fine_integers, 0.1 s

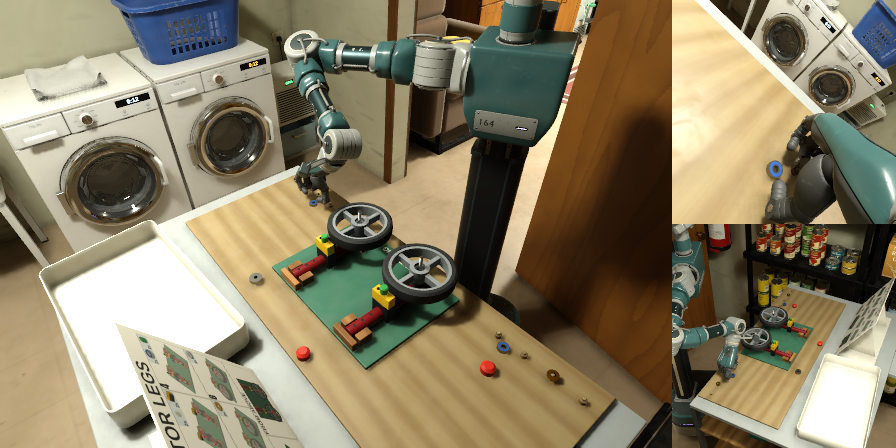R 286 -399 26, 0 0 -100, -29 -96 0, 25, tips 16 19 106, 16 74 108, 6 44 75, -10 40 66, -21 39 59. Base. Camera 1060 118 703, -67 -39 -64, -47 88 -5
28580,-39947,2580,31064,-4659,6,2453,1639,1937,10638,1643,7425,10765,616,4356,7468,-977,4004,6632,-2115,3942,5931,0,0,0

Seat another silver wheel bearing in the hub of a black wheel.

28597,-39843,1270,31048,-4792,-23,1804,1738,2334,10639,1742,6929,10764,635,4359,7509,-1066,4013,6588,-2086,3944,5930,-1,-6,0
